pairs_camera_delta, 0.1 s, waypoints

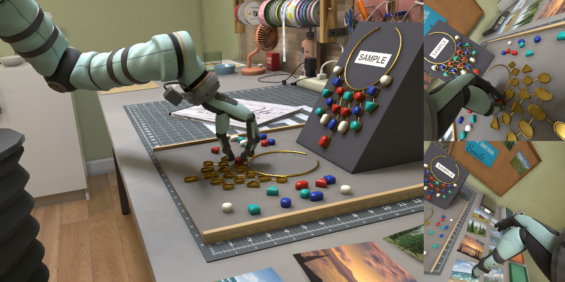R 20 -175 417, 7 95 30, 99 -4 -11, 81, tips 13 -10 103, 18 89 104, 3 90 105. L 45 23 754, 7 95 30, -100 7 3, 10, tips 13 -28 105, 18 -51 106, 4 -51 106. Camera 286, -7 -95 -30

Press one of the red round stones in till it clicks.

R: position x=+0 y=+0 z=+0 rotation rx=+0.1 ry=+0.0 rz=-0.1 | L: position x=+0 y=+0 z=+0 rotation rx=+0.1 ry=+0.0 rz=-0.2 grip=-10 thumb thumb_x=+0 thumb_y=-6 thumb_z=-1 index index_x=+0 index_y=+8 index_z=+0 middle middle_x=+0 middle_y=+4 middle_z=-1
